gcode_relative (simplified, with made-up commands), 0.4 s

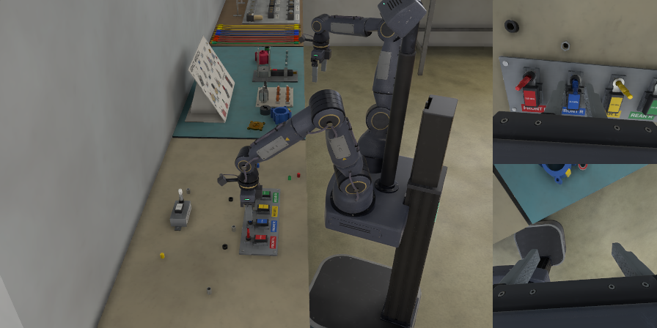R 377 -389 246, 0 0 -100, 0 -100 0, 110. L 354 390 63, 0 -1 -100, 35 -94 0, 28. Base. Camera -231 1576 1177, 37 -74 -57, -90 -43 -3

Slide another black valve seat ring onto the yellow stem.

T1 G91 G1 X-0.4 Y-0.3 Z0.0
T2 G91 G1 X17.2 Y58.9 Z24.5 A0.0 B0.0 C0.0 S31.6
